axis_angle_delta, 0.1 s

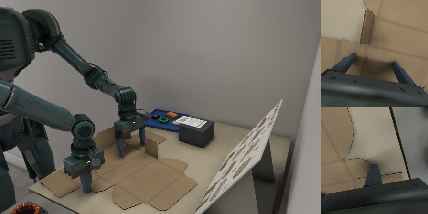R 500 -218 862, 0 0 -100, -41 -91 0, 0. L 544 45 866, 16 -7 -98, -40 -92 0, 104. Base. Camera 896 -819 1408, -25 89 -37, 96 28 3

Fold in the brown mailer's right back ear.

right position: 0.3 0.4 0.3; rotation: 0.45 0.87 -0.22 0.1
left position: 0.0 0.0 -1.1; rotation: -0.58 0.81 0.08 0.3
base: 0.0 0.0 0.0
